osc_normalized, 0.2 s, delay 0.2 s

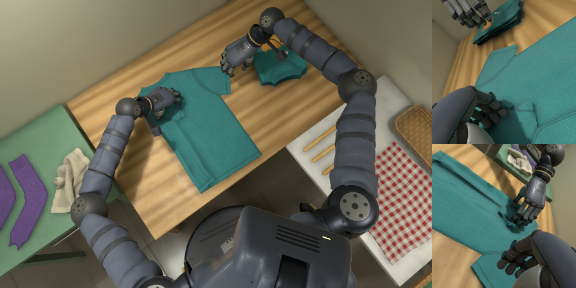R 607 -242 905, 0 0 -100, -1 100 0, 29, tips 15 25 124, 21 69 126, 4 69 125, -13 70 122, -28 72 110. L 613 19 820, 3 -7 -100, -30 95 -7, 63, tips 15 -5 124, 21 -83 126, 4 -83 125, -12 -83 122, -28 -86 109. Base. Camera 145 68 1990, 23 -12 -96, -43 -90 0

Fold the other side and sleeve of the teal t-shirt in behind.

[0.004, -0.001, 0.002, 0.000, 0.000, 0.000, 0.39, 0.000, 0.000, 0.000, 0.000, 0.000, 0.000, 0.000, 0.000, 0.000, 0.000, 0.000, 0.000, 0.000, 0.000, 0.000, 0.004, -0.017, 0.000, 0.012, 0.004, 0.000, -0.65, -0.005, 0.015, 0.001, 0.000, -0.023, 0.000, 0.000, -0.014, 0.000, 0.000, -0.016, 0.000, 0.000, 0.000, 0.000, 0.000, 0.000, 0.000]
